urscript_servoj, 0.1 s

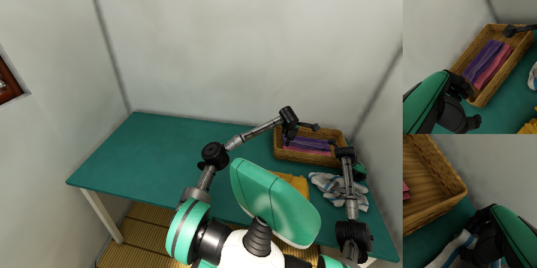R joints 87 17 -30 57 3 -99 58, 750 -306 830, -1 -1 -100, 59 -81 0, 35, tips 15 23 124, 21 73 125, 4 74 125, -13 73 122, -28 76 109. L joints 119 11 -67 65 62 -90 41, 683 -8 1004, 0 0 -100, -99 14 0, 39, tips 15 -20 124, 21 -74 125, 4 -74 125, -12 -75 122, -28 -77 109. Torso joints 98. Base. Camera -153 1 1651, 68 39 -62, 47 -88 -4
servoj([1.5213, 0.2986, -0.5238, 0.9923, 0.0580, -1.7206, 1.0175]) # right
rq_move(163) # right
set_thumb([0.015, 0.023, 0.124]) # right
set_index([0.021, 0.073, 0.125]) # right
set_middle([0.004, 0.074, 0.125]) # right
set_ring([-0.013, 0.073, 0.122]) # right
set_little([-0.028, 0.076, 0.109]) # right
servoj([2.0806, 0.1836, -1.1625, 1.1277, 1.0761, -1.5635, 0.7197]) # left
rq_move(151) # left
set_thumb([0.015, -0.020, 0.124]) # left
set_index([0.021, -0.074, 0.125]) # left
set_middle([0.004, -0.074, 0.125]) # left
set_ring([-0.012, -0.075, 0.122]) # left
set_little([-0.028, -0.077, 0.109]) # left
set_torso([0.098])
set_base([0.000, 0.000, 0.0000])

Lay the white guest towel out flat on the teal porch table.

rq_move(184) # right
set_thumb([0.015, 0.023, 0.125]) # right
set_index([0.021, 0.070, 0.125]) # right
set_middle([0.004, 0.070, 0.125]) # right
set_ring([-0.013, 0.070, 0.122]) # right
set_little([-0.028, 0.072, 0.109]) # right
set_index([0.021, -0.073, 0.125]) # left
set_ring([-0.012, -0.074, 0.121]) # left
